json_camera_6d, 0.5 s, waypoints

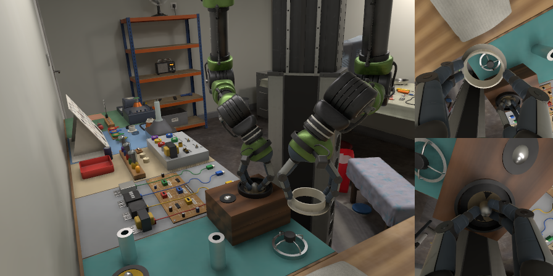R 145 142 891, 3 93 37, -88 -15 45, 13, tips 0 -15 145, 12 15 146, -12 15 146. L 230 127 679, 8 94 35, -99 3 14, 67, tips 0 42 145, 12 -42 147, -12 -42 147. Base. Camera 1327, -7 -94 -35
{"right": {"position": [0.145, 0.142, 0.891], "rotation": [-0.472, 0.339, -0.814, -0.881, -0.147, 0.449], "gripper": 0.013, "thumb": [0.000, -0.015, 0.145], "index": [0.012, 0.015, 0.146], "middle": [-0.012, 0.015, 0.146]}, "left": {"position": [0.230, 0.127, 0.679], "rotation": [-0.121, 0.352, -0.928, -0.990, 0.028, 0.140], "gripper": 0.067, "thumb": [0.000, 0.042, 0.145], "index": [0.012, -0.042, 0.147], "middle": [-0.012, -0.042, 0.147]}, "base": [0.000, 0.000, 0.000]}

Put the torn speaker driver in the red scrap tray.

{"right": {"position": [0.142, 0.114, 0.880], "rotation": [-0.477, 0.339, -0.811, -0.878, -0.144, 0.456], "gripper": 0.000, "thumb": [0.000, 0.004, 0.137], "index": [0.012, 0.002, 0.141], "middle": [-0.012, 0.002, 0.141]}, "left": {"position": [0.230, 0.127, 0.680], "rotation": [-0.121, 0.352, -0.928, -0.990, 0.028, 0.140], "gripper": 0.053, "thumb": [0.000, 0.028, 0.144], "index": [0.012, -0.029, 0.146], "middle": [-0.012, -0.030, 0.146]}, "base": [0.000, 0.000, 0.000]}
